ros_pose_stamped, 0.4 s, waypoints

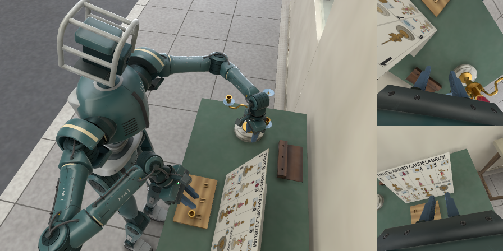R 441 -219 373, 59 9 -80, 14 -99 -2, 25. L 524 230 230, -2 2 -100, -64 77 3, 45. Base. Camera 615 -630 1254, -27 60 -76, 92 39 -2
right_pose: {position: {x: 0.4406, y: -0.2191, z: 0.3734}, orientation: {x: -0.947, y: -0.063, z: -0.313, w: 0.029}}
right_gripper: {position: 0.0248}
left_pose: {position: {x: 0.5237, y: 0.2303, z: 0.2302}, orientation: {x: 0.341, y: -0.940, z: -0.013, w: 0.004}}
left_gripper: {position: 0.0449}
base: {forward: 0.0000, left: 0.0000, turn_left: 0.000}

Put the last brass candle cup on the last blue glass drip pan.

right_pose: {position: {x: 0.4407, y: -0.2192, z: 0.3733}, orientation: {x: -0.947, y: -0.063, z: -0.313, w: 0.029}}
left_pose: {position: {x: 0.4729, y: 0.0975, z: 0.1944}, orientation: {x: 0.384, y: -0.923, z: -0.007, w: 0.005}}
base: {forward: 0.0001, left: 0.0000, turn_left: 0.000}
